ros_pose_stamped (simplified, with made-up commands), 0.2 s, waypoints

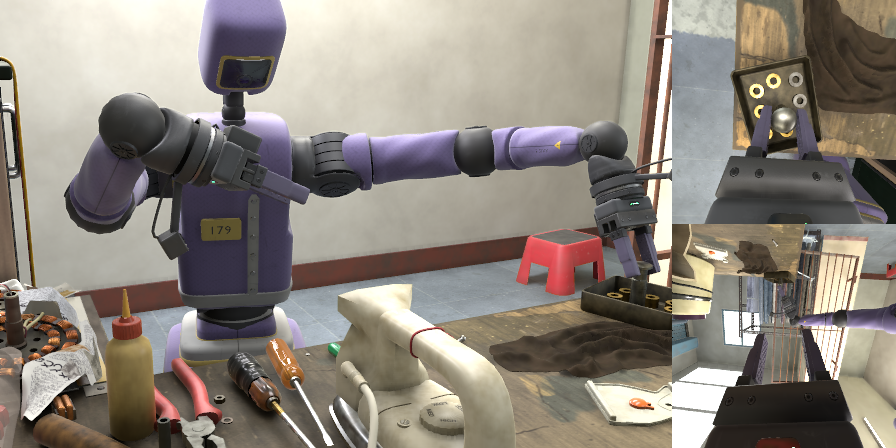R 495 44 191, -14 89 -43, -95 -24 -18, 40. L 431 526 66, 48 12 -87, 25 -97 0, 27. Camera 1248 -45 339, -96 18 -23, 18 98 1
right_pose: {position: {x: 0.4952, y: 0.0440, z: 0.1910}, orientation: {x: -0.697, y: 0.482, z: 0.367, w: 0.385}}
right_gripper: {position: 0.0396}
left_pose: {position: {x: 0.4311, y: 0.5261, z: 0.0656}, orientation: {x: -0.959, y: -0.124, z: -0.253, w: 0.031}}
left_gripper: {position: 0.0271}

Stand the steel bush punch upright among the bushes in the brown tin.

right_pose: {position: {x: 0.4954, y: 0.0442, z: 0.1909}, orientation: {x: -0.697, y: 0.482, z: 0.367, w: 0.385}}
left_pose: {position: {x: 0.4315, y: 0.5259, z: 0.0643}, orientation: {x: -0.959, y: -0.123, z: -0.254, w: 0.035}}
left_gripper: {position: 0.0521}
